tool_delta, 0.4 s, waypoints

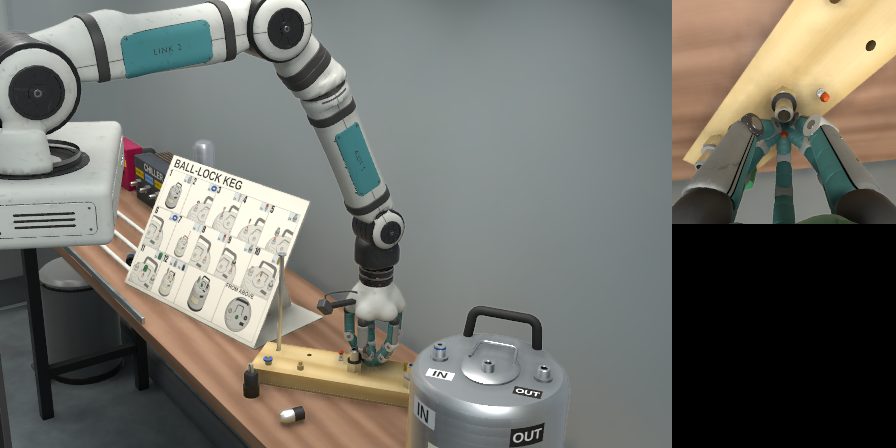R 81 811 1436, 0 100 0, 47 0 88, 5, tips 0 -10 146, 10 -3 146, 6 9 146, -6 9 146, -10 -3 146. Base. Camera 859, 1 36 93, 100 -2 0

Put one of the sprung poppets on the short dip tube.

R497497460500500499495t500503498i495502497m496496497r503496497l506502497
